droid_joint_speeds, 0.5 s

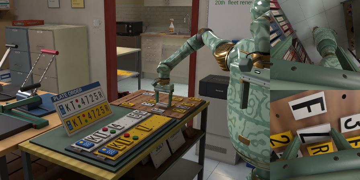R joints 59 114 -100 91 -85 55 -80, 142 -675 55, 1 1 -100, 54 -84 0, 75. L joints 138 59 -107 119 160 -121 100, 364 266 357, 0 0 -100, 0 -100 0, 110. Torso joints 374. Base. Camera 939 810 629, -37 -89 -28, -92 38 -1

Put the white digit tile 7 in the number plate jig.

[-0.10, -0.12, 0.39, 0.16, -0.30, 0.25, 1.61, 0.41, 0.00, 0.00, 0.00, 0.00, 0.00, 0.00, 0.00, 0.00, 0.000, 0.000, 0.000, 0.000]
